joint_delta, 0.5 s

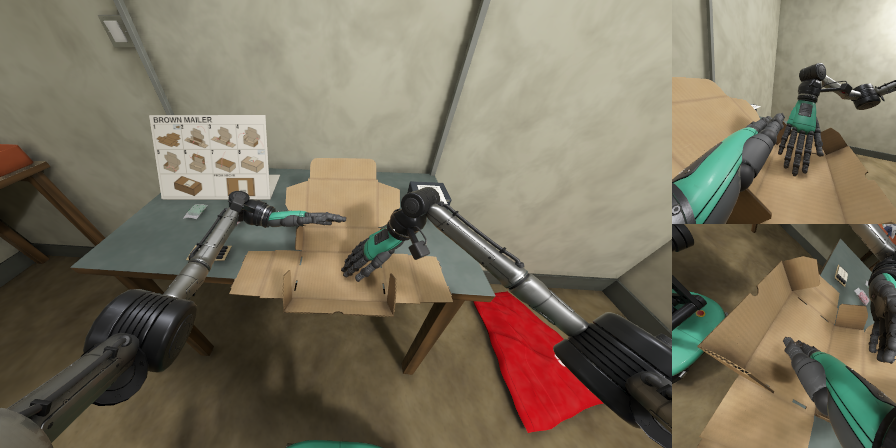R joints 53 29 -48 89 64 -89 -43, 501 -103 823, -1 -31 -95, 8 95 -31, 30, tips 56 104 74, 27 144 97, 6 153 102, -18 145 97, -40 123 85. L joints 54 13 -15 45 92 -97 -44, 536 81 875, -54 -57 -62, -48 81 -33, 30, tips 55 -104 75, 26 -144 97, 4 -153 102, -18 -145 97, -39 -120 89. Torso joints 238. Base. Camera 144 4 1298, 75 4 -66, 4 -100 -1

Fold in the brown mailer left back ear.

R510489479480482484503485t500500500i501500499m501486513r500500500l500500500 L676443513155452498391501t500500500m500500500r500501501l499498497 B500500500
